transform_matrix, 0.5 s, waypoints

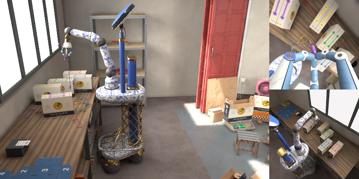R 495 33 482, 18 2 -98, 16 -99 1, 0, tips 0 -7 133, 10 6 133, -5 3 134. Base. Camera -38 2438 1039, -6 -93 -36, -100 6 -1
matrix: 0.970 0.161 0.181 0.495 0.161 -0.987 0.017 0.033 0.181 0.012 -0.983 0.482; gripper: 0.000; thumb: 0.000 -0.007 0.133; index: 0.010 0.006 0.133; middle: -0.005 0.003 0.134
base: 0.000 0.000 0.000

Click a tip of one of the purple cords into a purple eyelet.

matrix: 0.657 0.695 0.293 0.516 0.722 -0.691 0.022 0.034 0.218 0.197 -0.956 0.520; thumb: 0.000 -0.001 0.128; index: 0.001 0.001 0.127; middle: 0.003 -0.002 0.126
